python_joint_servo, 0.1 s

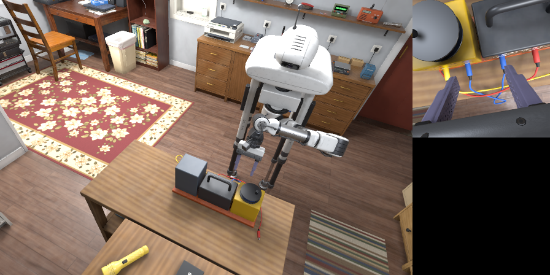R joints -59 106 61 130 83 93 109, 640 -62 1022, 42 -2 -91, -6 -100 0, 63. Torso joints 547. Base. Camera 1337 -60 1807, -71 -20 -68, -34 93 9
arm.servo_j([-1.036, 1.846, 1.070, 2.263, 1.445, 1.623, 1.903])
arm.gripper.move(0.063)
torso.move(0.547)
base.move(0.000, 0.000, 0.000)

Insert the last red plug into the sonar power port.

arm.servo_j([-1.141, 1.816, 1.014, 2.208, 1.422, 1.660, 2.062])
arm.gripper.move(0.071)
